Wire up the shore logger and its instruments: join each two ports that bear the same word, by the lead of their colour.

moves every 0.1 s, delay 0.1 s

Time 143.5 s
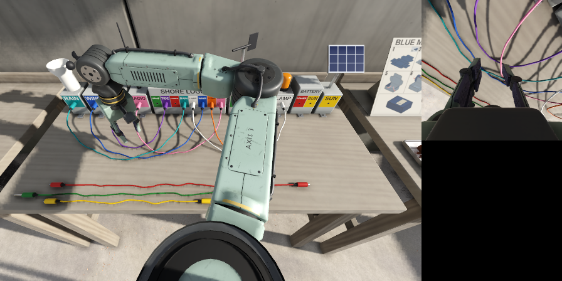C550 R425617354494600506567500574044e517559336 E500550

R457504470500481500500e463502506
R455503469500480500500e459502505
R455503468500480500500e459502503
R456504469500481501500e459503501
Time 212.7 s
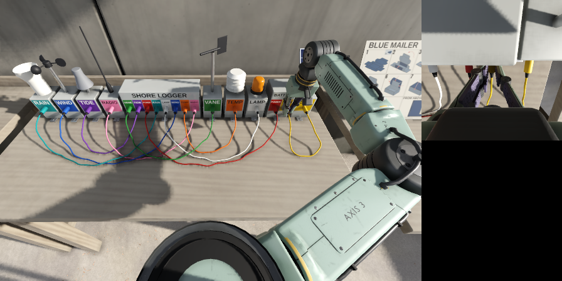C550 R575622394500598519600500502014e579570293 E500550

hold
R500500501500500500500
hold
R500498498
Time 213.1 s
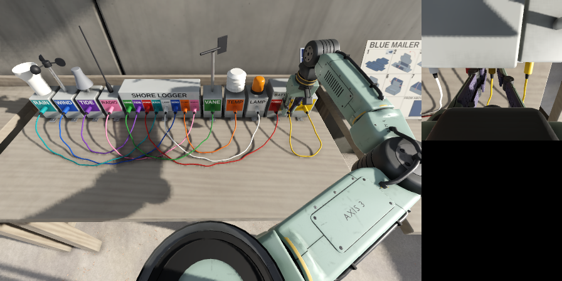C550 R575622394500598518600500502026e578570293 E500550

R500492495
R500483489e504487491
R501474479
R500470469499500500540
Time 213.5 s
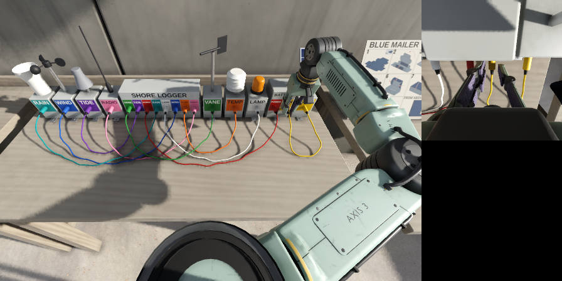C550 R575617391500598518600500502026e580566288 E500550

R500470459498500500540
R500472453498500500540e512484461
R501474448498500500538
R501476448497500501500
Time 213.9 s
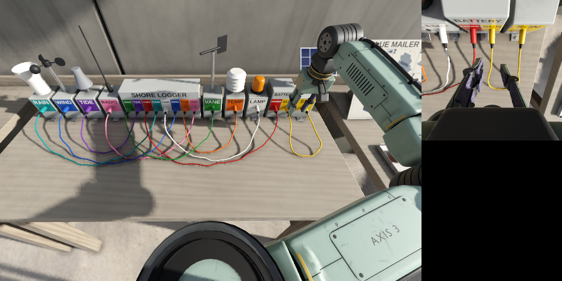C550 R575605374501599517600499502043e585560272 E500550

R500480452497500501500
R500482456e504490464
R500486466
R500489477
